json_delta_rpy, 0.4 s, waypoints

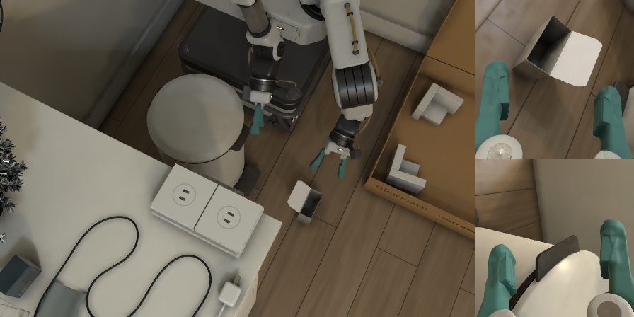R 371 153 382, 76 24 -61, 59 15 80, 72. L 315 350 166, 75 0 -66, 27 -91 31, 72. Camera 849 380 1546, -30 -18 -93, -46 89 -2

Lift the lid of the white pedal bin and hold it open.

{"right": {"position": {"x": 18.2, "y": -9.2, "z": -13.1}, "rotation": {"roll": 0.0, "pitch": 0.0, "yaw": 0.5}}, "left": {"position": {"x": -0.1, "y": -0.1, "z": -0.4}}}
